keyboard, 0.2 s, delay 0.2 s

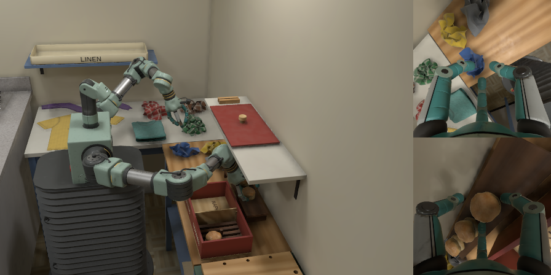R 227 1070 1459, 53 84 12, -82 54 -19, 76, tips 0 -46 146, 40 23 147, -40 23 146. L -87 925 1808, 37 93 4, 12 0 -99, 32, tips 0 24 146, 21 -12 146, -20 -12 146. Base. Camera 1156, 2 49 87, 100 -4 0

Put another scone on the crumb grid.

R> d1 f3 s1 k1 j2
